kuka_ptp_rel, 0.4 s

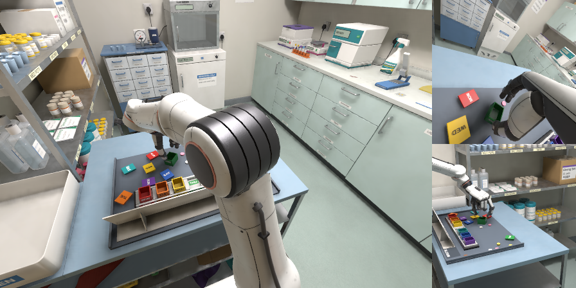R joints -19 16 98 -57 60 63, 680 103 81, 0 0 -100, 78 -62 0, 63, tips 21 24 176, 34 109 178, 9 109 178, -14 57 94, -31 55 85. Torso joints 395. Base. Camera 21 127 632, 72 -27 -64, -34 -94 0

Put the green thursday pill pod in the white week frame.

PTP_REL {A1 -0.03, A2 1.45, A3 1.97, A4 -1.03, A5 -3.05, A6 3.95}
GRIP(62.9)
